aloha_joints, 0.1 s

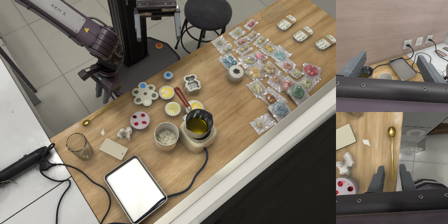R joints 49 63 -93 94 -58 -42 19, 369 -408 89, 7 -37 -93, -99 -16 -1, 28. L joints 34 4 -92 97 54 -40 -162, 456 -219 375, 84 -52 -17, -53 -85 0, 97. Torso joints 882. Camera 854 -518 937, -32 29 -90, 60 80 4
[0.599, 0.062, -1.607, 1.701, 0.936, -0.698, -2.829, 0.88, 0.861, 1.092, -1.623, 1.649, -1.006, -0.730, 0.339, 0.25, 0.882]

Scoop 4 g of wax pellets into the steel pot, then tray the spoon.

[0.598, 0.060, -1.607, 1.698, 0.934, -0.697, -2.828, 0.88, 0.845, 1.060, -1.610, 1.578, -0.994, -0.674, 0.350, 0.25, 0.882]
